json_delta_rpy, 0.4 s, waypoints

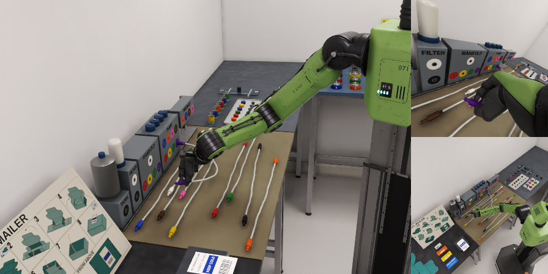R 391 -537 960, 17 -19 -97, -52 -85 7, 9, tips 14 36 123, 24 60 125, 6 59 125, -10 43 56. Base. Camera 1251 387 1720, -65 -62 -43, -67 74 -6

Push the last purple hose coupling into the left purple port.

{"arm": {"position": {"x": -3.4, "y": -5.7, "z": 7.8}, "rotation": {"roll": -0.3, "pitch": -1.5, "yaw": -9.4}, "grip": 0.00, "thumb": {"thumb_x": 3.0, "thumb_y": 17.8, "thumb_z": -6.6}, "index": {"index_x": -1.9, "index_y": -8.3, "index_z": -2.7}, "middle": {"middle_x": -0.2, "middle_y": -7.9, "middle_z": -3.4}, "ring": {"ring_x": 0.0, "ring_y": 0.0, "ring_z": -0.1}}}
